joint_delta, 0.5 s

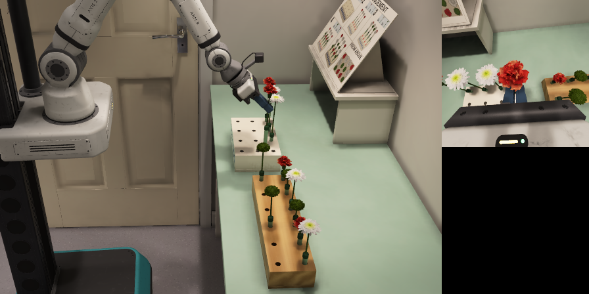R joints 7 29 122 -7 -14 5, 650 -66 1017, 68 -6 -73, -8 -100 0, 2. Torso joints 582. Base. Camera 346 -1439 1750, 10 84 -53, 99 -11 2

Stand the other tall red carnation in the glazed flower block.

R501536463491486510498 B500500500
